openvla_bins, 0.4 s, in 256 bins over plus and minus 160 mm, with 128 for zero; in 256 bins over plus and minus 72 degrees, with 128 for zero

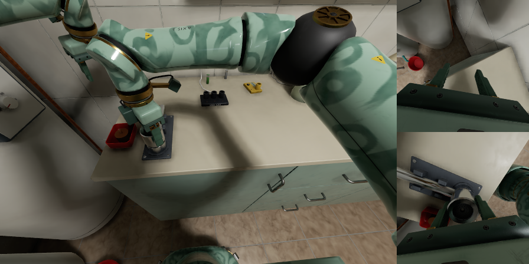R -130 7 380, 0 66 75, 65 57 -50, 57. L -347 -207 464, -29 47 83, 56 -62 55, 60. Base. Head -4 49. Camera 358, 0 -66 -75

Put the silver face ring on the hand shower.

128 128 128 128 180 187 111 128 128 128 128 128 128 138 128 128 128 128 128
